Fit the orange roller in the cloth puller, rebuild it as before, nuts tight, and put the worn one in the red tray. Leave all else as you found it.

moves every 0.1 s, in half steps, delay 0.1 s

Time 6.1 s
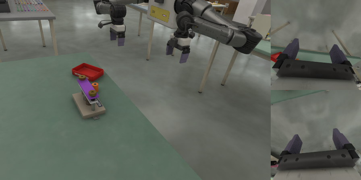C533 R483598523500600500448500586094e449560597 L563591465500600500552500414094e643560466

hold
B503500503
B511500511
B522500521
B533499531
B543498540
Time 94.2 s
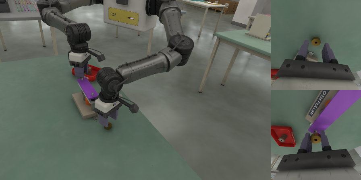C533 R452604429500600501481501402028e402554492 L488626381499600500444500417043e553566428

hold
R500504500
R500510500
R500516500
R500520500
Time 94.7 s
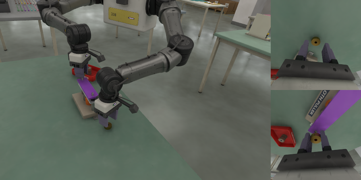C533 R452605429500600501481501402028e402555492 L488626381499600500444500417043e553566428

R500518500
R500512500
hold
hold
R500500500500544500500e498498502 L500510500
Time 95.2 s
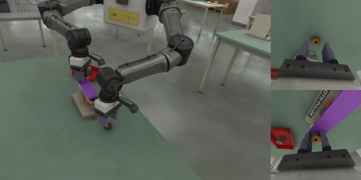C533 R452609429500600500481500402028e402556493 L488626381499600500444500417043e553566428

R500500500500590500500 L502522500
R500500500500608500500 L502534500
R500500500500600500510 L500536500
R500500500500564500504e500502500 L498530500
L500520500
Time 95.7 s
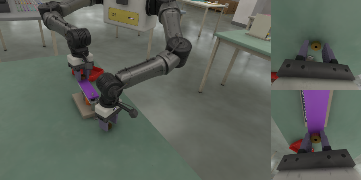C533 R452609429500600500417500444028e402558493 L488633381499600500444500417043e551570429

hold
hold
L500498500500498500460
L500500500500498500460
L500500500500500500460
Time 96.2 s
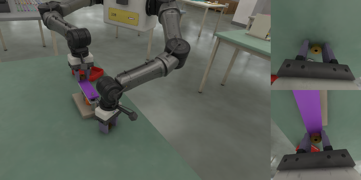C533 R452609429500600500415500447032e402558493 L488635381500600500444500417043e551570430

hold
hold
L498500500500500500464
hold
L500500500
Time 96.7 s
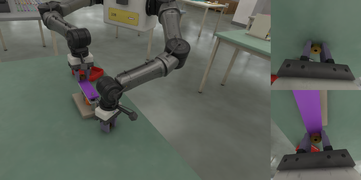C533 R452609429500600500415500447032e402558493 L488635381500600500444500417029e551570430

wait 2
R498500500
R495500495
R493500491
R504500474
R514500462
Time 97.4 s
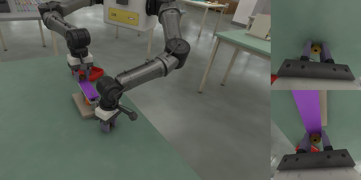C533 R452609428501600501415501447033e404558492 L488635381500600500444500417029e551570430

R518500473498502502500
R516500502
R491500547
R462502573
R463502555
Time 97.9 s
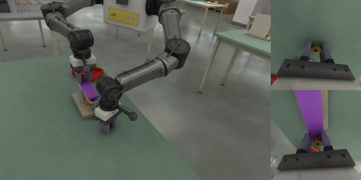C533 R453609429500600499415499447033e399559495 L488635380500600500444500417029e551570430

R478502509
R509500453
R538498425e578486456
R537498445
R522498491
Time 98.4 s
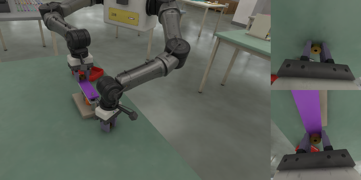C533 R455609424500600501415501447032e408557490 L488635381500600500444500417028e551570430

R489500547 L496500501
R460502575
R463502555
R479502507
R512500451
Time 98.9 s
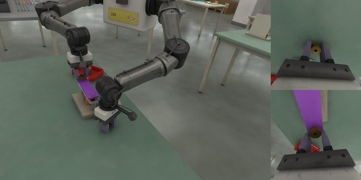C533 R449609434500600500415500447032e397559496 L487635382499600500444500417028e551570430

R538500425
R537498445
R520498491
R489500547e456498519
R462502575
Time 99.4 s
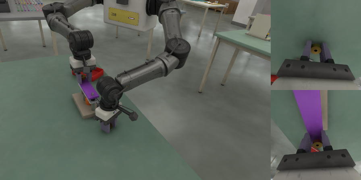C533 R455609425500600500415500447033e404558492 L488635381500600500444500417028e551570430

R461502555
R478502509
R511500453
R540500425
R537498445
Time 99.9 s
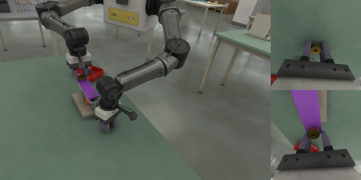C533 R452610428501600501415501447034e405558491 L488635382499600500444500417028e551570430

R521498493
R487500546
R460502575
R463502555e443496529
R479502507e485490506
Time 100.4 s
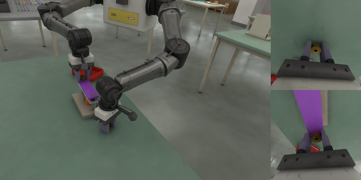C533 R450609433500600500415500447032e397559496 L487635381499600500444500417028e551570430

R512500451
R538500425
R537500445
R520498491
R489500547
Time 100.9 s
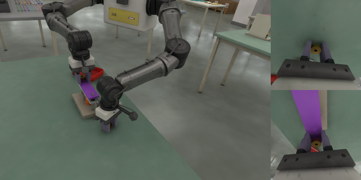C533 R456609423500600500415500447032e408558490 L488635381500600500444500417028e551570430

R462502575
R461502555
R478502509
R511500453
R538498425
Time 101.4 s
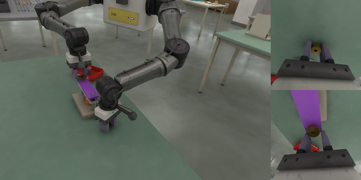C533 R449610432500600500415501447034e400559494 L488635382499600500444500417028e551570430

R537498445
R522498491
R489500545e458500520
R460502573e421498540
R463502555
